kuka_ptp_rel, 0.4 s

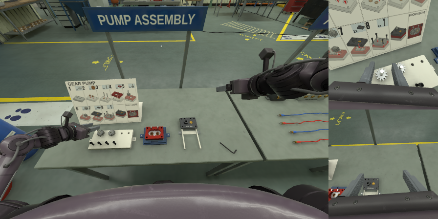R joints 122 87 -96 136 -75 -12 -47, 477 -297 367, 70 6 -71, 8 -100 0, 92. L joints -29 47 30 112 -56 -14 -128, 460 389 121, 65 -26 -72, -38 -92 0, 40. Torso joints 849. Base. Camera 129 -3 674, 62 -2 -78, -4 -100 0

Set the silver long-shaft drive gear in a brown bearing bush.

L: PTP_REL {A1 0.05, A2 -1.04, A3 -2.56, A4 -2.66, A5 2.70, A6 0.69, A7 -3.25}
L: GRIP(23.8)
